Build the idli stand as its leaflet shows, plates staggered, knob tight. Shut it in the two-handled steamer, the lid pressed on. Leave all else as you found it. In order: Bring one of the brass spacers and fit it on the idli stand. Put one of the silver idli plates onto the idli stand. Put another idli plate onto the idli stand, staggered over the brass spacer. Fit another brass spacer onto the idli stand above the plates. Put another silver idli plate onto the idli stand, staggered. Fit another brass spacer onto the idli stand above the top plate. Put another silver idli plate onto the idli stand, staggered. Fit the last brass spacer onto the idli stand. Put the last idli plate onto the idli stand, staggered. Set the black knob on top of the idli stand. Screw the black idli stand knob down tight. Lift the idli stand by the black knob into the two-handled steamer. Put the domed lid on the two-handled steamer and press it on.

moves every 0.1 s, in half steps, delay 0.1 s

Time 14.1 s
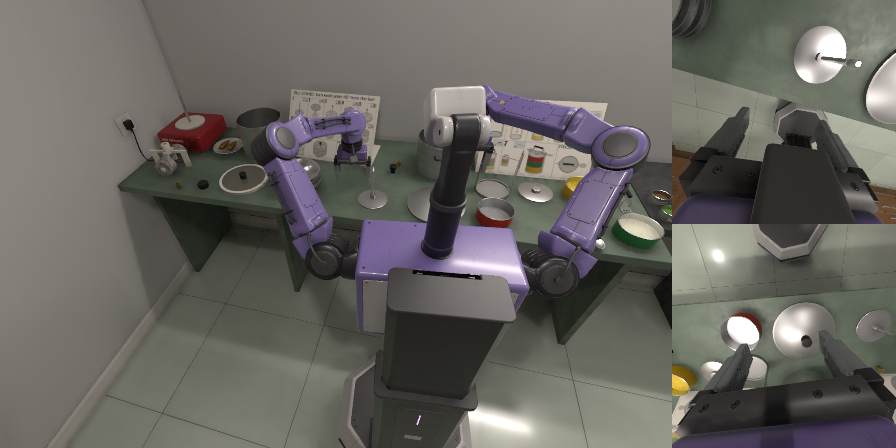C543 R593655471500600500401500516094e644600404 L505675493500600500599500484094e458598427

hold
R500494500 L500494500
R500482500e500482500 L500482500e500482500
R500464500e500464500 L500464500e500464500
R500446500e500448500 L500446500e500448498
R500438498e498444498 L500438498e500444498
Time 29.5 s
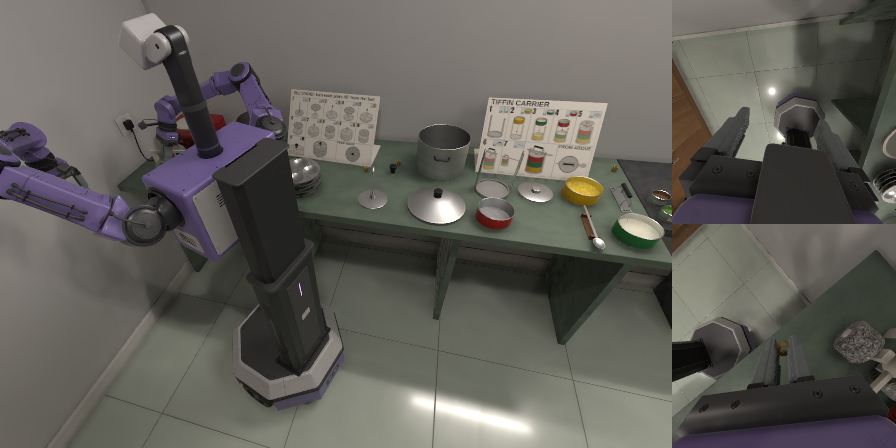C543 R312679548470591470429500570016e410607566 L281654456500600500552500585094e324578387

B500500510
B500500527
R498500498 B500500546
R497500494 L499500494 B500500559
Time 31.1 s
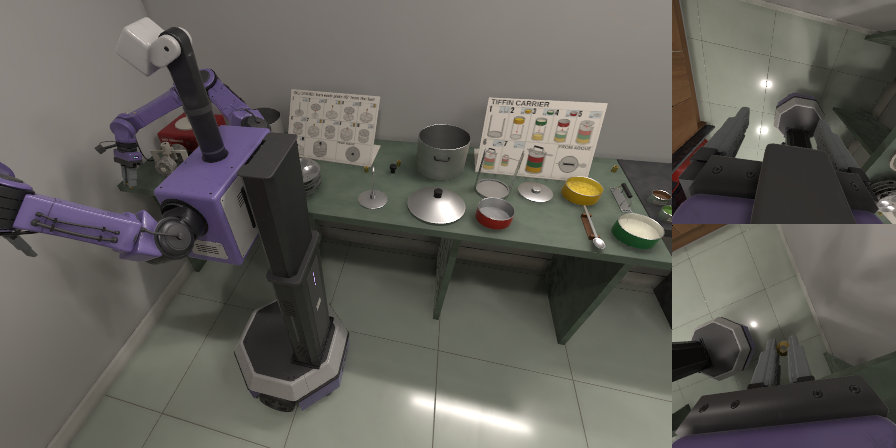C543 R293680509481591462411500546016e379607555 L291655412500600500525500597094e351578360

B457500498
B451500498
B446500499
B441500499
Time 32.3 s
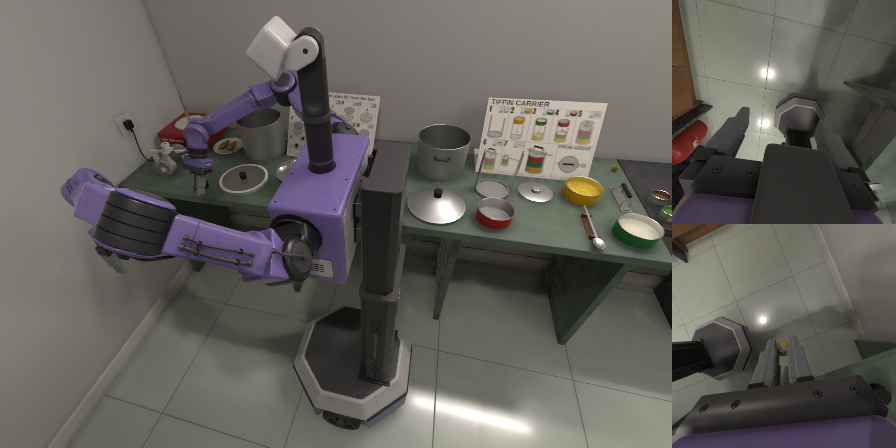C543 R367680490481591463412500547016e451607537 L364654394500600500525500597094e422577342

B424500499
B425500499
B426500499
B428500499
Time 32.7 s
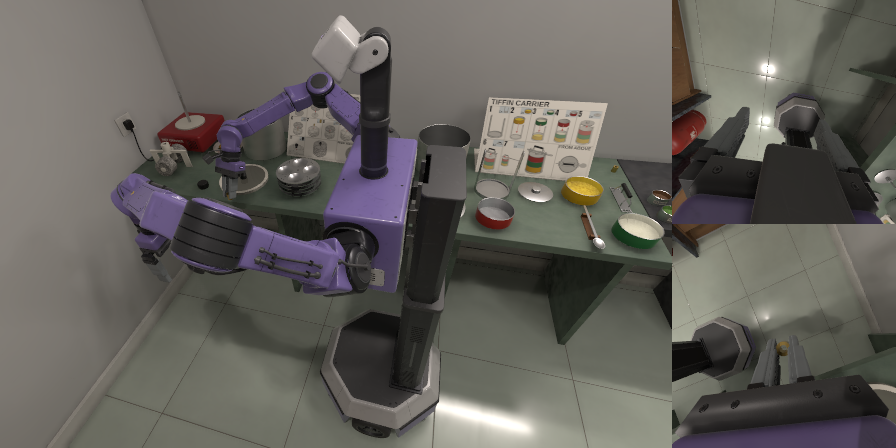C543 R398680483480591463412500547016e482607529 L395654386500600500526500597094e452577334

B431500500
B435500500
B439500500
B444500499
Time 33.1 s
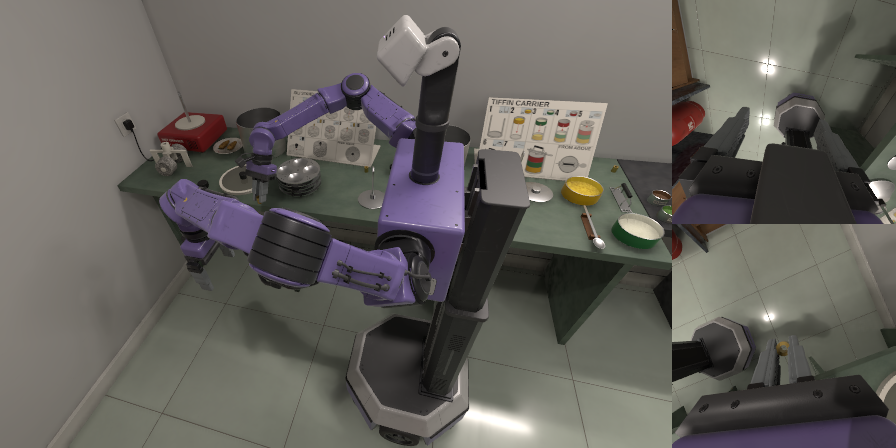C543 R426679475480591463412500547016e510607521 L422654379500600500526500597094e480577326

B448500499
B453500499
B459500500
B465500500
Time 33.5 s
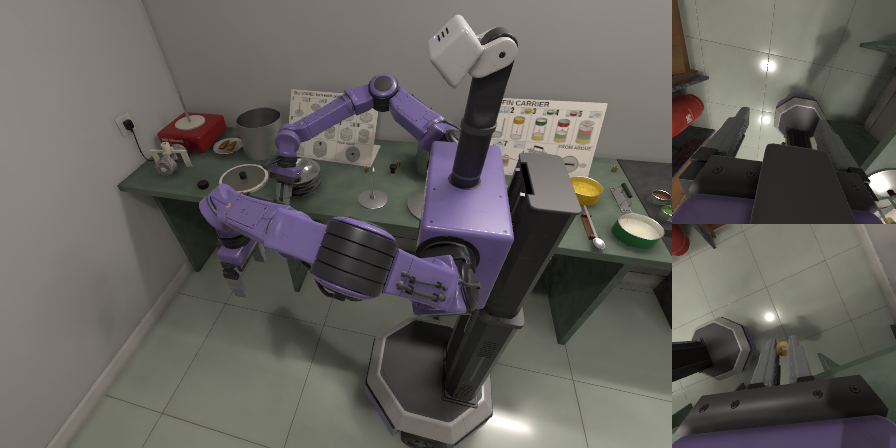C543 R446679470480591463412500547016e532607516 L443654374500600500526500597094e501577321

B472500500
B478500500
B485500500
B491500500
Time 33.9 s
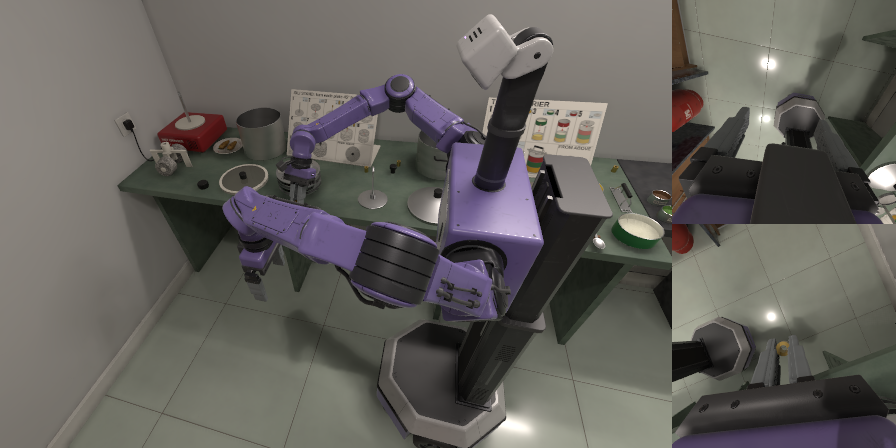C543 R457679467480591463412500547016e544607513 L453654371500600500526500597094e513577317

B497500498
B500500491
B501500480
R500500504 L500500502 B500500466
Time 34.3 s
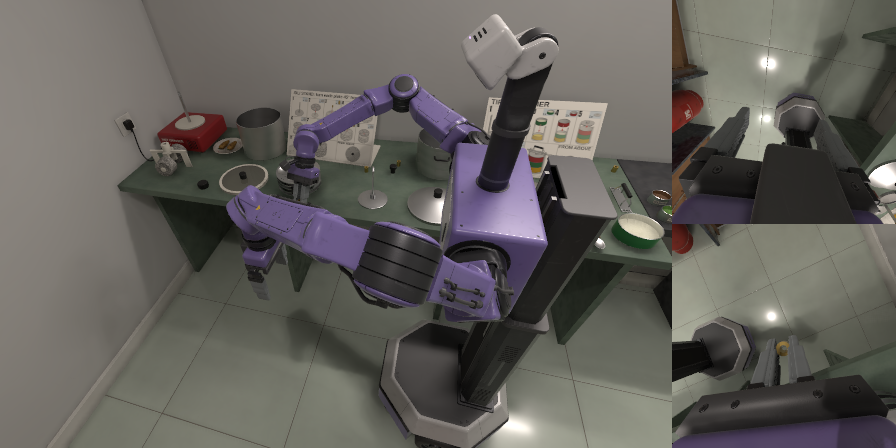C543 R459680469480591463413500549016e547607512 L454654373500600501528500596094e515577318

L502498504 B500500454
R504498504 B500500443
R504500502 L502498504 B500500435
R502500502 B500500428
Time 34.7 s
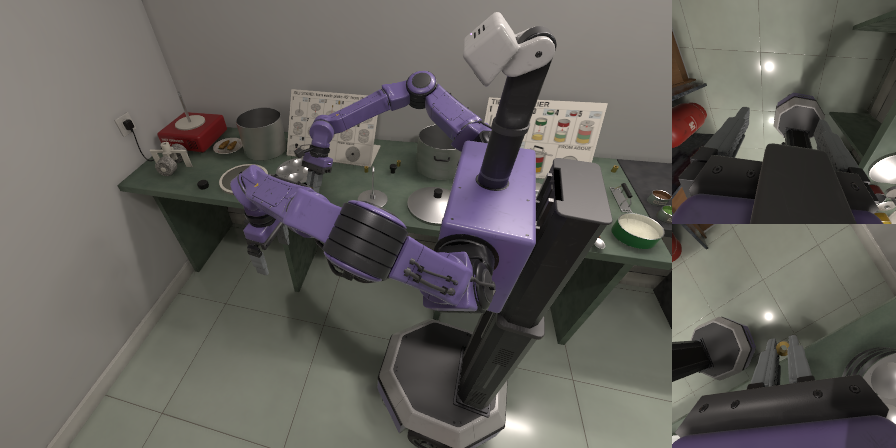C543 R469679485475591466419500558016e562607517 L452654389500600501539500592094e505578328

B500500423
B500500420
L502500502 B499500419
R502500500500502500500 B499500419
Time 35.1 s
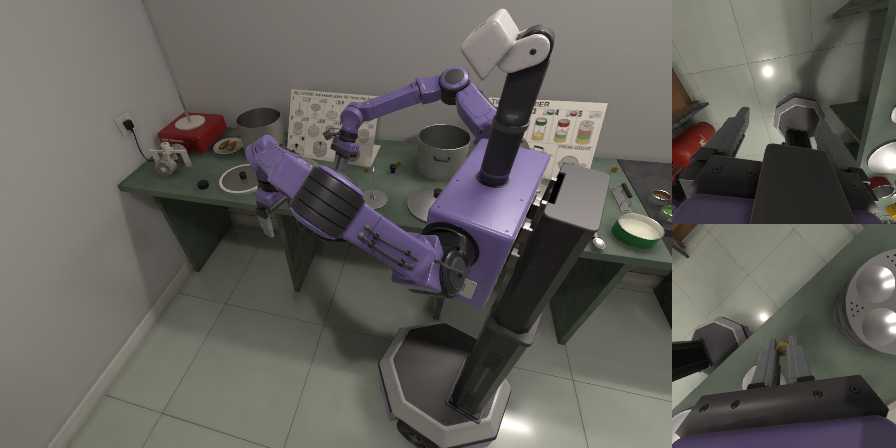C543 R494680512468591473436500577016e589607521 L455654424500600500560500580094e493577348

B500500422
B500500428
B500500435
R498498498 L498500498 B500500444
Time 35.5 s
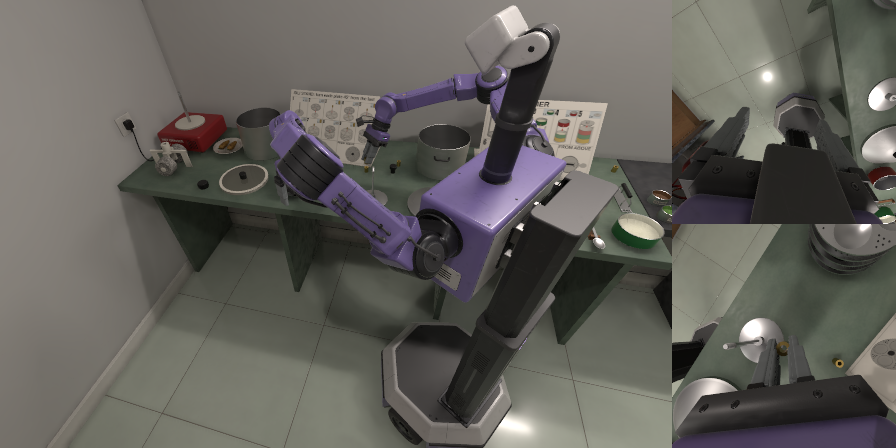C543 R519680529463591480452500588016e617607518 L463654450500600500574500567094e485577372

Re496494498 L498498496 B500500454
B500500465
R496500498 L498500496 B500500477
R496500498500498500500 B500500490
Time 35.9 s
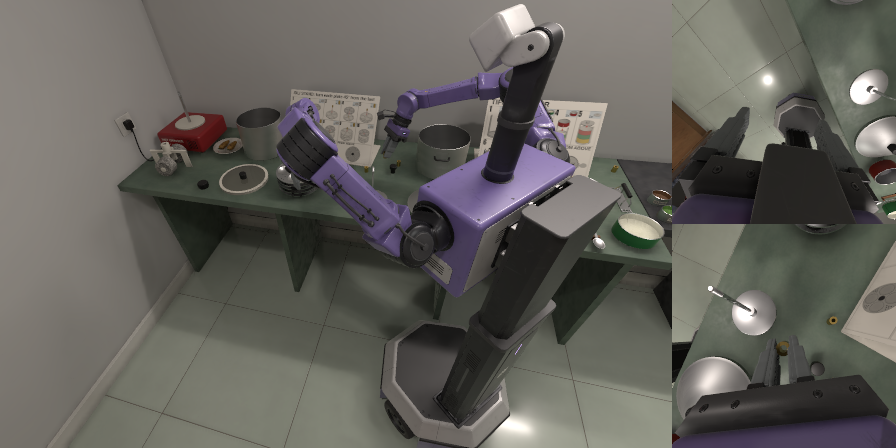C543 R540680538460591485466500594016e634607513 L473654468500600500584500555094e483577387

R496500498 L498500496
hold
L498500498
hold
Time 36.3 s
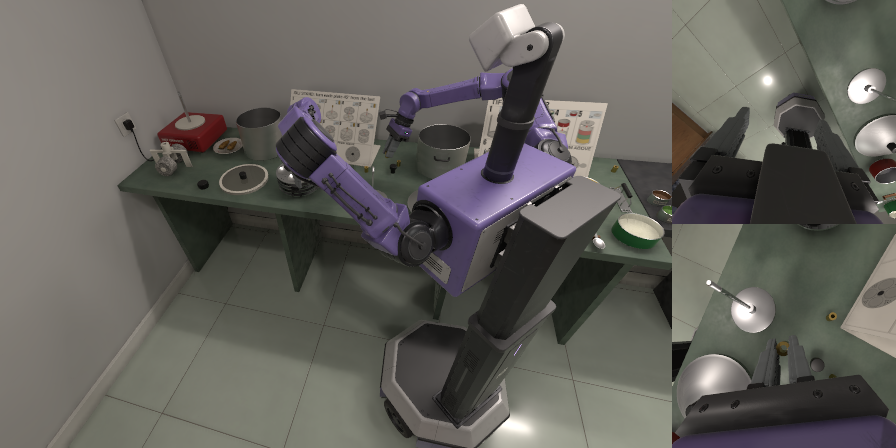C543 R540680538460591485466500594016e636607512 L473654469500600500584500554094e482577388

hold
R494480479500502500500 L502502504511494495460
R489460458500506500500 L501504510521486490460
R481438435 L500506516532480488460
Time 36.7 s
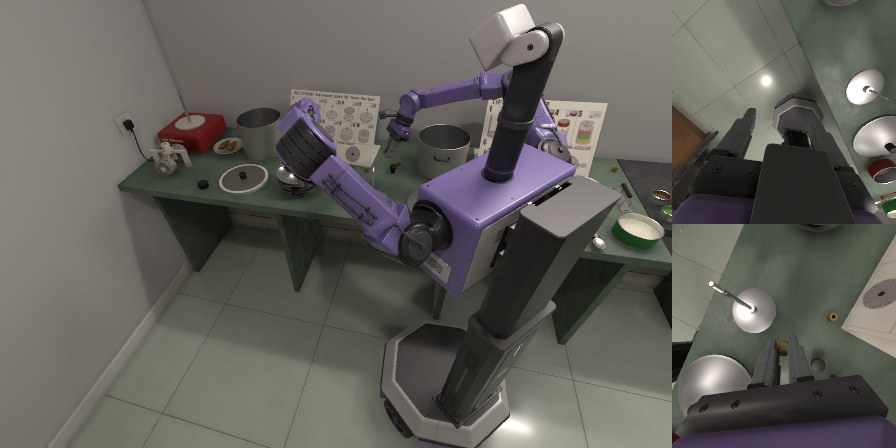C543 R540678537460591486467500594016e636606512 L473655470501600503583497556062e482578388

R479428423500506500500 L499510522536476486460
R477424419500506500500 L500514530538476486500
R479426421500506500500 L499520540538476486500
R480434429500506500500 L497524546538476486500
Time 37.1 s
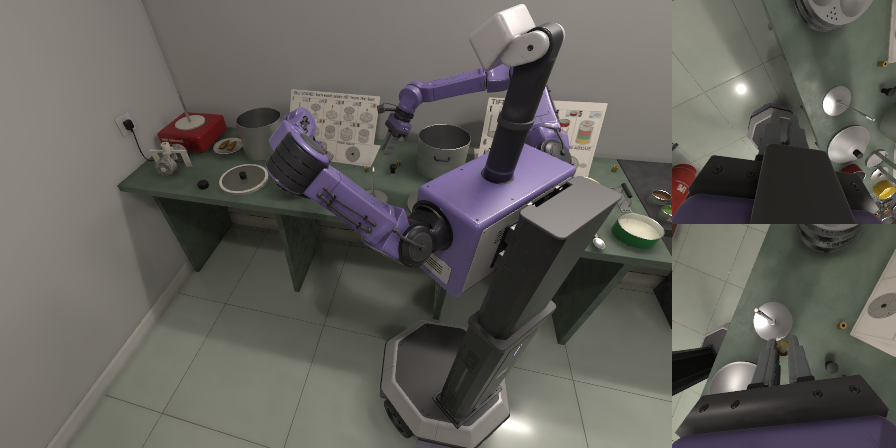C543 R536666524460591488471500596016e637599509 L473657474507597524574478564014e478580381

R483444440500506500500 L494526548538476484500
R489462460 L494528550538476484500
L492530553538476484500e473534493
L491534557538476486500
